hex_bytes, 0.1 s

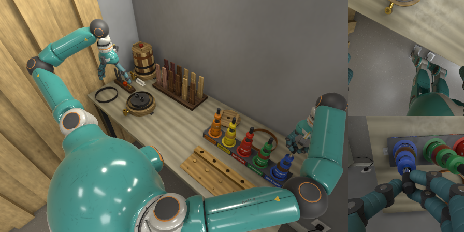R 438 663 440, -3 100 2, -72 -4 70, 4, tips 0 -12 145, 12 13 146, -12 7 147. L -307 554 788, 0 100 0, 94 0 -33, 126, tips 0 75 145, 12 -74 147, -12 -74 147. Base. Camera 1726, -4 72 69, 100 5 0

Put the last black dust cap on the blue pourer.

7FB7FA841800800800FFF800800800800800800800800800800800800800800800000800800800800800800800800800800800800
